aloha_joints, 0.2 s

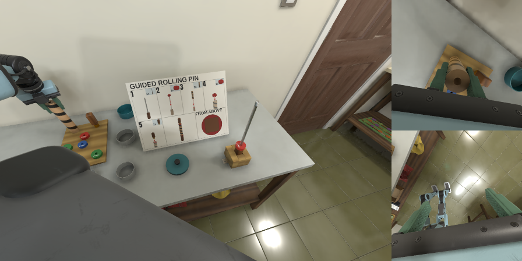R joints 23 125 24 118 130 -89 36, 355 -355 405, 0 0 -100, 0 -100 0, 110. L joints 105 88 -88 58 -94 72 -146, 376 804 156, 11 21 -97, 88 -48 0, 34. Torso joints 424. Base. Head 25 48. Camera 176 33 571, 61 28 -74, 42 -91 0
[1.835, 1.530, -1.534, 1.019, -1.647, 1.253, -2.553, 0.31, 0.397, 2.177, 0.414, 2.065, 2.268, -1.561, 0.632, 1.00, 0.424, 0.000, 0.000, 0.000, 0.435, 0.837]

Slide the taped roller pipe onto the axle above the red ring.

[1.866, 1.539, -1.497, 1.031, -1.680, 1.311, -2.556, 0.23, 0.399, 2.175, 0.413, 2.065, 2.267, -1.562, 0.632, 1.00, 0.424, 0.000, 0.000, 0.000, 0.434, 0.836]
